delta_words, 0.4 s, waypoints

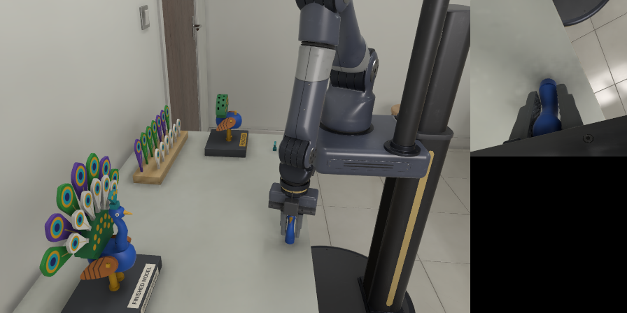R 140 597 745, 0 100 0, 96 0 -28, 23. Base. Camera 1392, 0 46 89, 100 0 0

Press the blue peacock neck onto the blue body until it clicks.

R up 11 ccw 1 close 23 B500500500
